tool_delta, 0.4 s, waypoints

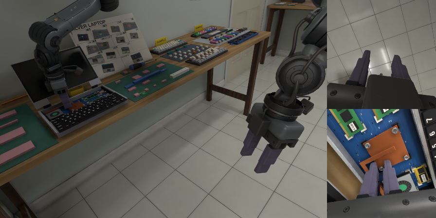R -441 422 727, 0 100 0, 45 0 -89, 13. L 179 369 326, -25 97 -7, -26 0 97, 43. Base. Camera 446, -5 55 83, 100 8 0

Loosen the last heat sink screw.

R500500500500500500487 L500500500 B500500500
